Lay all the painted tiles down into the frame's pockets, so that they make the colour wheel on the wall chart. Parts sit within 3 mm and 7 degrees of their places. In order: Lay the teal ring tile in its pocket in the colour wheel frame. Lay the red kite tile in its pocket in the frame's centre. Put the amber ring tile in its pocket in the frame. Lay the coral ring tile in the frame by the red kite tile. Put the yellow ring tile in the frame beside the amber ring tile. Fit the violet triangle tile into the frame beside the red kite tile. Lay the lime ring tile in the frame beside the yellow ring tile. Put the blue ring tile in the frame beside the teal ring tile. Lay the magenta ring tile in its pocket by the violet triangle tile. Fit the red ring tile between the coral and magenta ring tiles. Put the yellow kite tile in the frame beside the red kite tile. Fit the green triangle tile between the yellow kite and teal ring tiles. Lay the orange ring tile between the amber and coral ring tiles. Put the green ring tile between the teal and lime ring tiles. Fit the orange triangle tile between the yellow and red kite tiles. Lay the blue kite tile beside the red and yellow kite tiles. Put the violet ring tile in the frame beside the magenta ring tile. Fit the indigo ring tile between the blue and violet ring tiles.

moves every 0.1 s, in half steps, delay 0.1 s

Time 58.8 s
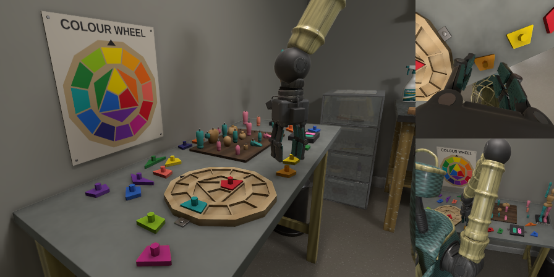C515 R555554412500600501598500518050e620395416

R500510500e488504499
R500506498e492504498
Re497502497
hold
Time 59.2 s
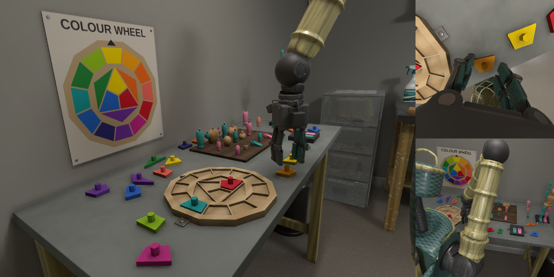C515 R555556412500600500598500517050e618396416

hold
R498508500500500500475
R498518500
R500524500
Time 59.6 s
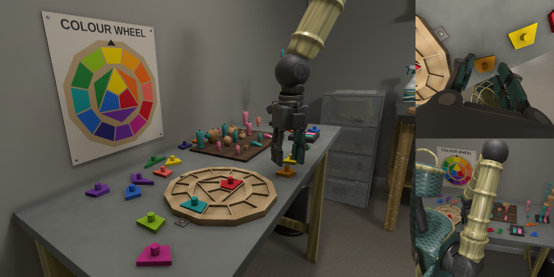C515 R555558412500600500598500517044e617396416

R500522500
R500516500
R500510500
hold
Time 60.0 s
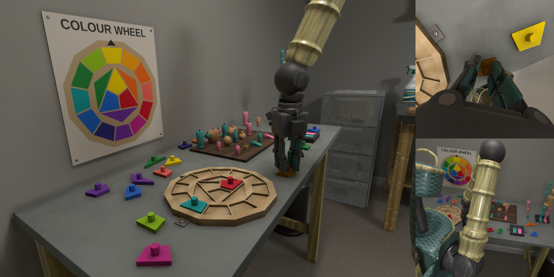C515 R555562412500600500598500517025e612398415

hold
R500500498500500500475
hold
hold
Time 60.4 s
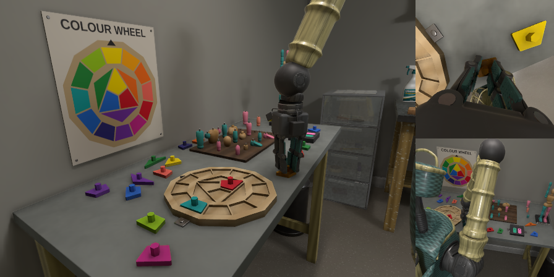C515 R555562412500600500598500517009e612398415

hold
R500496500
R500484500
R498470500
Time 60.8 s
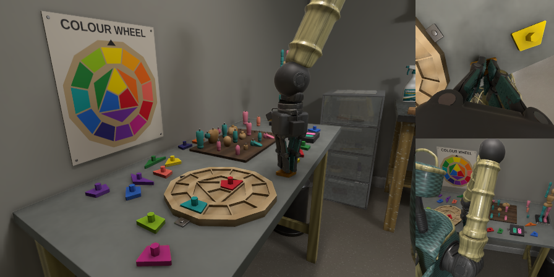C515 R555562412500600500598500517008e612398415

R486458499
R467454498500504500500
R443460499500508500500e505502505
R422470498500510500500
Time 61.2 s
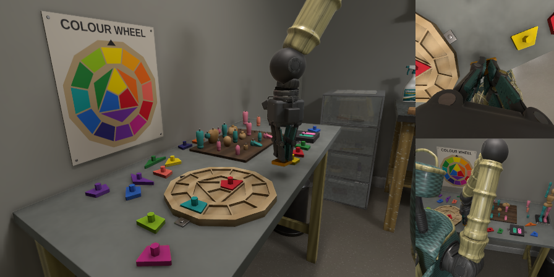C515 R550552411500600501599500515008e618395415

R408484497498512500500
R402496497500512500500
R398500496500512500500
R399500494500514502500e436530491
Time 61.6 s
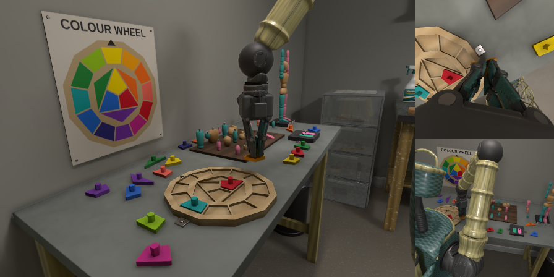C515 R529550411501600500600499506008e609399414

R399500494501514502500e438534491
R400500497501512502500e439534488
R411502495500510502500e446532487
R425502496500510502500e455528489
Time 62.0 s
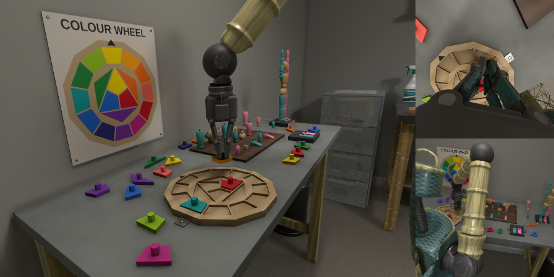C515 R507549410501600500600499497008e595407412

R447506498e465526494
R466512498501504502500e477524509
R482520500e485524521
R491524502500502500500e487520520
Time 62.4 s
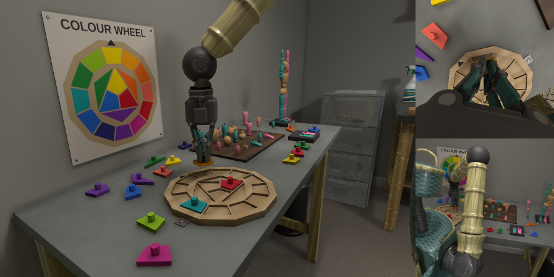C515 R496552409500600501600500492008e586414413

R498520501e491514512
R500512500e495506503
R502506499e498502500
hold
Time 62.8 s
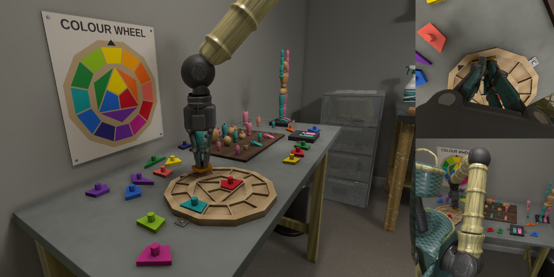C515 R496555409500600500600500491008e585416415

hold
hold
R500506500
R500514500
R500518500
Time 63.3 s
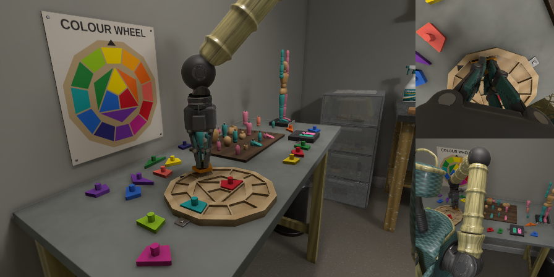C515 R496556409500600500600500491008e584416415

R500514500
R500512498
R500510498
R500506500
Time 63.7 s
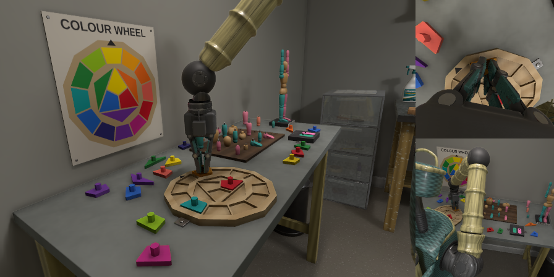C515 R496560409500600500600500491008e582418414

hold
hold
R498504500500500500514
hold
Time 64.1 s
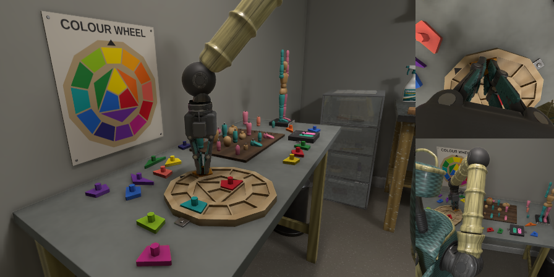C515 R496560409500600500600500491008e582418414

R500502500
hold
R500490500
R500476500
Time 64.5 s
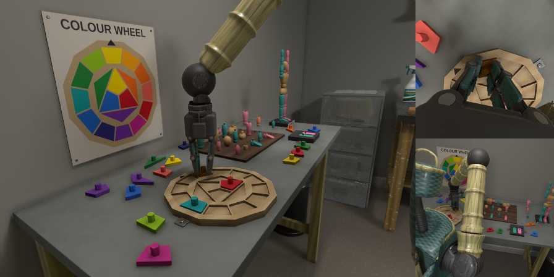C515 R496560409500600500600500491022e582418414

R493462502
R482456506e512490503
R463466510500502500528e499506506
R445484516e478524507
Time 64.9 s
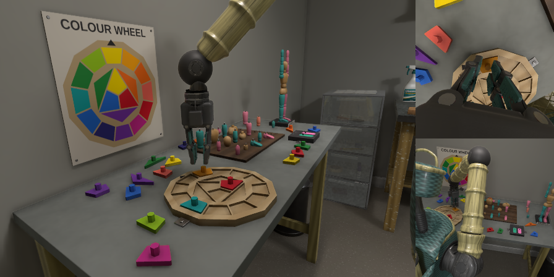C515 R493552410500600500600500491022e585416414

R431498521e463538508
R420502524500502500500e459554523
R423502523e465562533
R431500521500502502500e469554526
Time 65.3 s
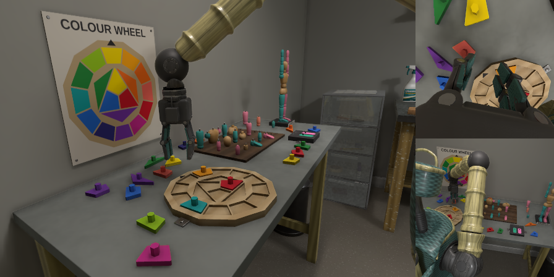C515 R477551415501600500599499490050e578424417

R447502516501502502500e477548527
R463508510e484540525
R478516507e487528513
R489520504
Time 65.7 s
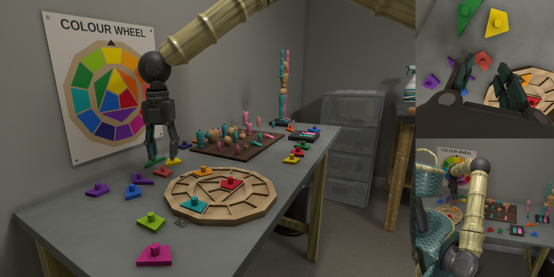C515 R466552418500600500599500489050e572435423

R496518499
R500514500
R502508500500502500500
R502502500
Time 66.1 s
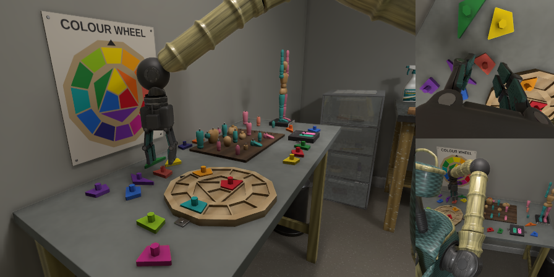C515 R465556418500600500599500489050e570438424

hold
hold
hold
R500508498500500500475
R500518498
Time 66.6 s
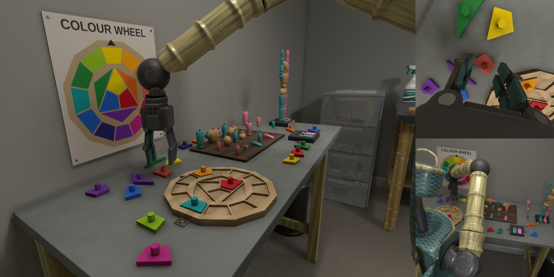C515 R466556418500600500599500488050e570438424

R500524498e495518511
R500522500500498500500e497522520
R500516500e500518518
R500510500500500500475e500514516
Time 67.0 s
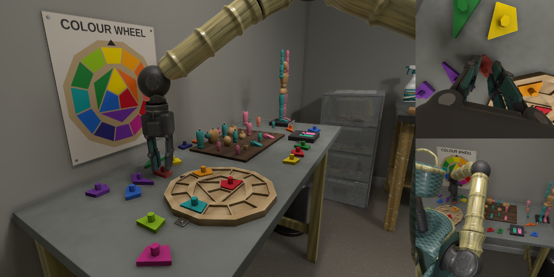C515 R466561418500600500599500489025e569442426

Re502508511
hold
hold
R500496500
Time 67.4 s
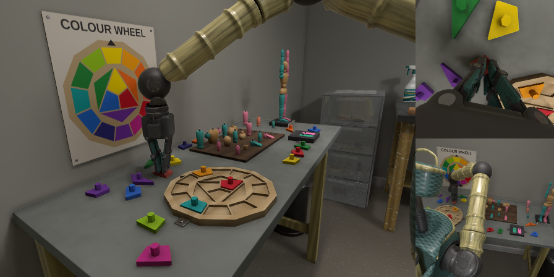C515 R466562418500600500599500489008e570444428

R500484500
R502470499
R507458498500490500500
R513452497500478500500
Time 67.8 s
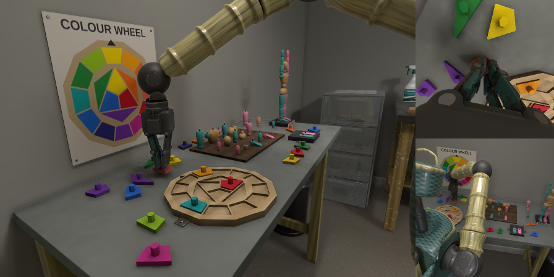C515 R466558418500600500599500490008e571442428

R521458497500464500500e529482523
R530468495500452500500
R536484494498442500500
R539496493499436498500e531502540
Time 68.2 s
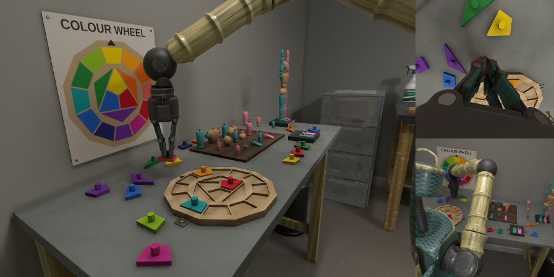C515 R471549417500600501598500521008e577437432

R539500491500432498500e531508542
R539500493500432500500e531506540
R541500491500434500500e532506538
R541500491500434500500e530508538
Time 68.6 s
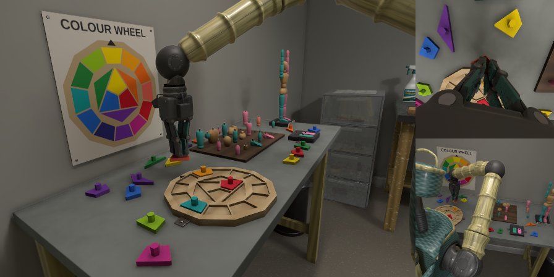C515 R480549415500600500575500567008e584437440

R539500493500434498500e530512538
R539498493499434498500
R541500491499432498500
R541500491500432500500e530514536
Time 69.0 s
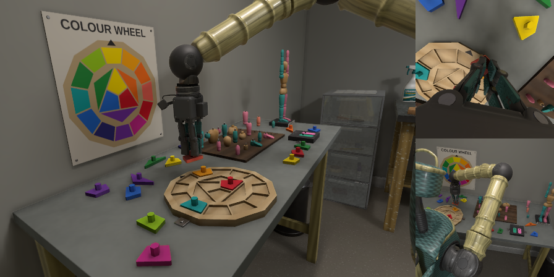C515 R489549413500600500532500595008e591439449

R539500491500434500500e530518538
R539500493500434500500e529516534
R539500493500434498500e527516531
R541500491500432498500e527518531
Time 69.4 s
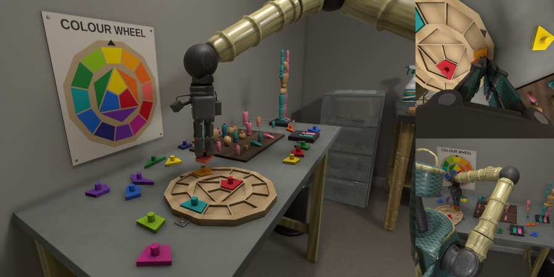C515 R498549411499600500480500598008e598442457

R541500493500432500500e530516530
R539500491498434500500e528518529
R539500491500434498500e526520529
R539500493500434498500e526518527
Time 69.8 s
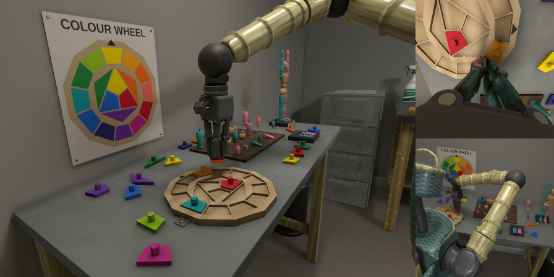C515 R507549410500600500434500575008e604446463

R541500491500434498500e527518525
R541500491500434500500e529518525
R535500492500440500500e524516520
R528500494500452498500e519514517
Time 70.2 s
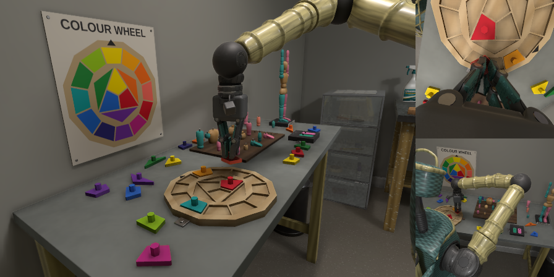C515 R516549408499600500406499534008e611450469

R520506494500466498500
R513514497500476500500
R508522500498486500500
R504524501498494500500
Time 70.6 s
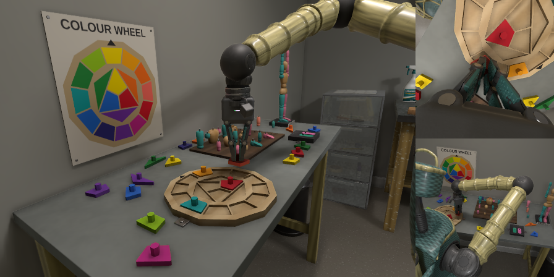C515 R520552407500600500400500509008e613453472

R500520500
R499512498
hold
R500500500
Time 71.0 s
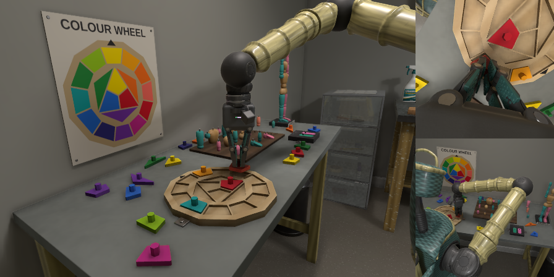C515 R520555407500600500400500508008e613455472

hold
R500500500
R500502500
R502508499
R502512499
R500514498e499514506
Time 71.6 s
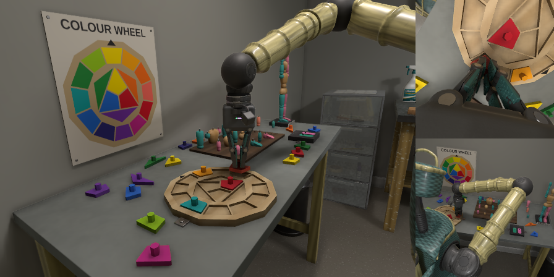C515 R521557407500600500400500509008e612455473

R500516500e498518508
R500514500e499512506
R500510500e498504501
R500506500
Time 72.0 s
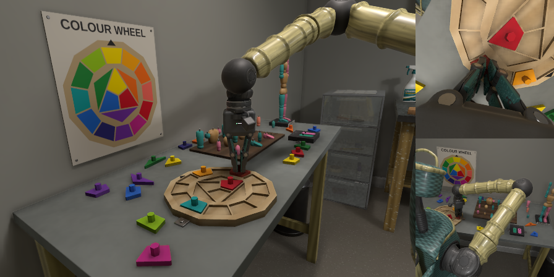C515 R521559407500600500400500509008e612458473

hold
hold
R500504500500500500514
hold
hold
